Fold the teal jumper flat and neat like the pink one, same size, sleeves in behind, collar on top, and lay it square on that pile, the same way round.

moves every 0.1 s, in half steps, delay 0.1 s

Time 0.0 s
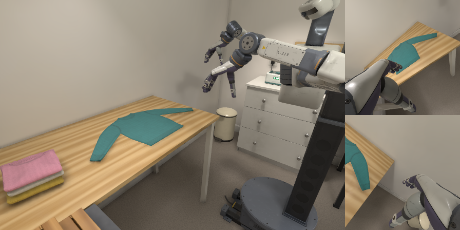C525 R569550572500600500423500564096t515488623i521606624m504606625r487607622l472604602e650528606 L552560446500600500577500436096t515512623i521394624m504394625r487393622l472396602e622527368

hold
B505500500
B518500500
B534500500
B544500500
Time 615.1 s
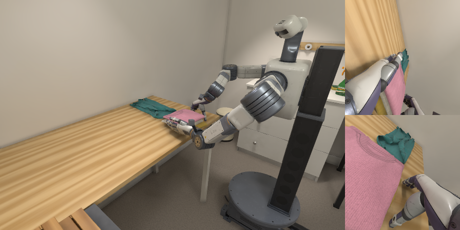C525 R542625525500600500434500575096t515488623i521605624m504606625r488606622l472604602e599569579 L519604483513471595587458475030t555396574i527356597m504347602r482354596l460377585e570550391

L507498507
L507498507l500501501
L507498507
L504498507502500499500
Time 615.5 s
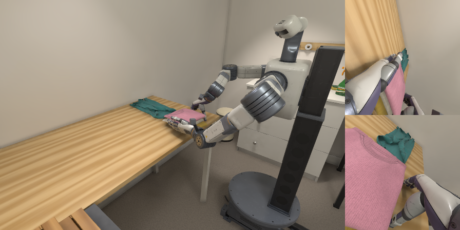C525 R542625525500600500434500575096t515488623i521605624m504606625r488606622l472604602e599569579 L521604485513471595587458475030t555396574i527356597m504347602r482355597l460377586e570550391

L502498503l500499499
Ll500500499
L501500502l500499499
Ll501500500
Lr500501501
Ll500500499
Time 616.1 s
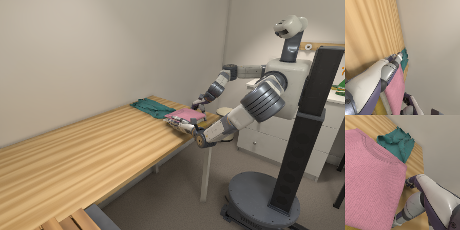C525 R542625525500600500434500575096t515488623i521605624m504606625r488606622l472604602e599569579 L521603485513470594587458475030t555396574i527356597m504347602r482355597l460377585e570550391

Lr500501502l500501500
hold
Ll500500501
Lr500500501l500500501
Lr500500499
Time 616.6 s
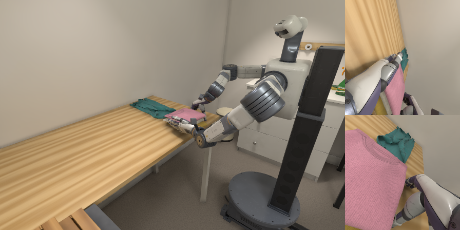C525 R542625525500600500434500575096t515488623i521605624m504606625r488606622l472604602e599569579 L521603485513470595587458475030t555396574i527356597m504347602r482355598l460377585e570550391

Lr500500501l499500500
Ll500500499
Ll500500499
Ll501500500
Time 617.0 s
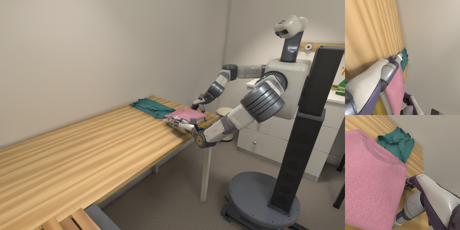C525 R542625525500600500434500575096t515488623i521605624m504606625r488606622l472604602e599569579 L521603485513470594587458475030t555396574i527356597m504347602r482355598l460377585e570550391

hold
Ll500500501
hold
hold
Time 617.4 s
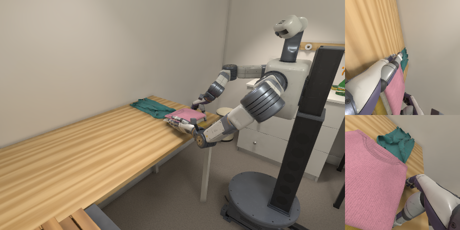C525 R542625525500600500434500575096t515488623i521605624m504606625r488606622l472604602e599569579 L521603485513470594587458474030t555396574i527356597m504347602r482355598l460376584e570550391

Ll500501501
Ll501502502
hold
Ll500500499
hold
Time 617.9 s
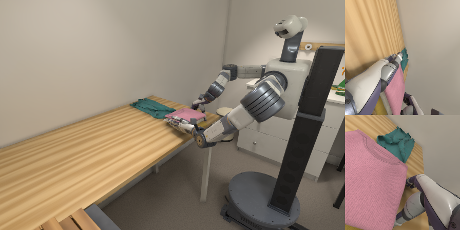C525 R542625525500600500434500575096t515488623i521605624m504606625r488606622l472604602e599569579 L521603485513470594587458475030t555396574i527356597m504347602r482355598l460378586e570550391

hold
hold
hold
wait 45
L502500503
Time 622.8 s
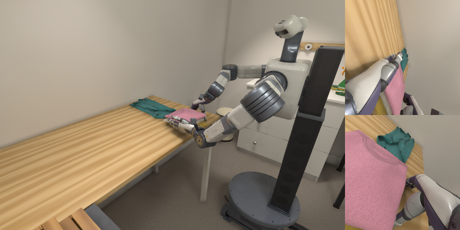C525 R542625525500600500434500575096t515488623i521605624m504606625r488606622l472604602e599569579 L521603485513470594587458474030t555396574i527356597m504347602r482355598l460377585e570550391

L505500504
L506500506l500500501
L506498506r500500499
L507498507
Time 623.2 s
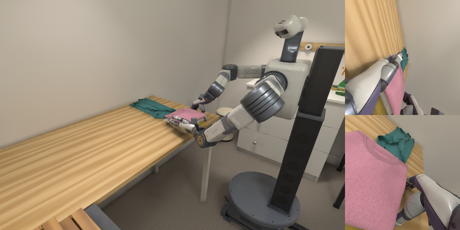C525 R542625525500600500434500575096t515488623i520605624m504606625r488606622l472604602e599569579 L522603486513470595587458475030t555396574i527356597m504347602r482355597l460376584e570550391

L507500507r499500500e503508498
L506500506r500500501l500501501
Ri501500500 L506498506500502500500
Ri502500500
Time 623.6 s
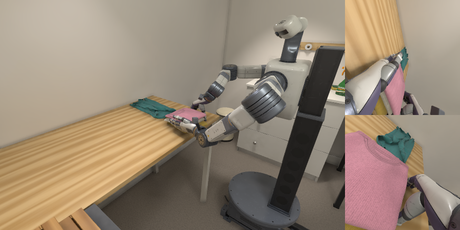C525 R542625525500600500434500575096t515488623i520606624m504606625r488606622l472604602e599569579 L523603487513471595587458475030t555396574i527356597m504347602r483354597l460376583e571550390

Ll500502503
Ll500503503
Ri502501500 Lr499502501l499502503
Ll499502502
Ri503501500 Lr499500499l499503503
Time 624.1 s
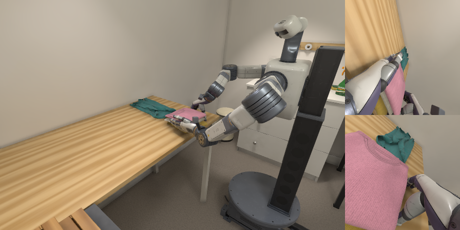C525 R542625525500600500434500576096t515488623i520606624m504606625r488606622l472604602e599569579 L523603487513471595587458475030t555396574i527356597m504347602r482356598l460376584e571550390

Lr500499500
R503498501t500514502i501490502m500490501r500491500l500493504 L496498498
R509492506t500516502i501487502m500487501r500488500l500491505 L481492486504500499500
R513482513500496500500t500514500i500485501m500488500r500488500l500491504 L472486480501500502500l499500499
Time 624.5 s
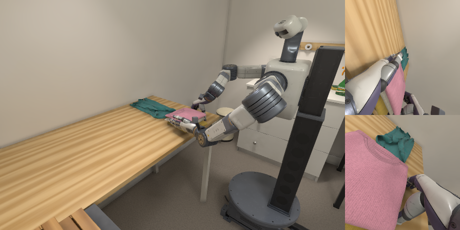C525 R543624526500600500434500575084t515499625i521598626m504598626r488598622l472599605e599568580 L522603486513471595587459475030t555396574i527356597m504347602r482354597l460380589e571550390

R511474517500494500500t500509500i500489500m500489500r500488500l501490504 L478478486492502510500r500501500
R508464516500492500500t500510500i500489500m500489500r500488500l500492502 L489468495485504517500l500497497
R507454514500490500500t500512500i500488500m500488500r500488500l500491501 L495458503481506522500r500500499
R504450514500490500500i500489500m500489500r500490500l500489500 L496452505478506524500
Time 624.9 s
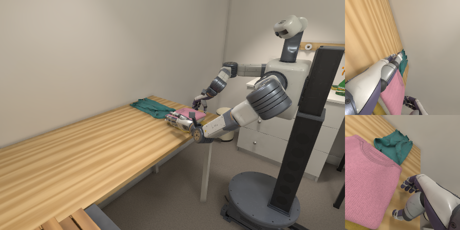C525 R545617529500600500430500571056t515512625i521583626m504584626r488583622l472586609e601564585 L519597484519482596591466476030t555396574i527356597m504347602r482356597l460379588e575546389

R500448514500490500500t500506499i500497499m500498499r500495500l500494500 L498452504474506527500l500498497
R497450514500488500500t500499500i500498500m500497500 L498458504474506527500l500498497
R497458514500488500500t500505499i500496499m500497499r500498500l500499500 L496468505474508527500l500498498
R497468514500488500500t501516497i500489499m500493499e512470521 L492480506475508524500
